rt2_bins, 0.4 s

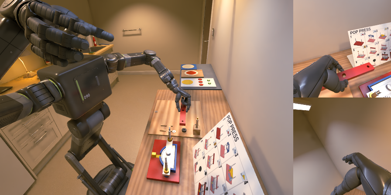R 491 -271 685, 85 35 -39, 45 -88 19, 96, tips 15 -12 123, 21 106 124, 4 106 125, -13 107 122, -28 104 102. L 478 251 192, 15 -48 -86, -96 -29 0, 14, tips 15 -26 124, 15 -65 126, 6 -45 63, -10 -42 56, -22 -42 50. Base. Camera 693 -460 716, -47 73 -50, 87 49 -10

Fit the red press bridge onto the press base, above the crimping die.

0 128 127 128 128 128 128 0 128 128 128 128 128 128 128 128 128 128 128 128 128 128 128 124 53 133 127 127 130 255 128 128 128 128 128 128 128 128 128 128 128 128 128 128 128 128 128 128
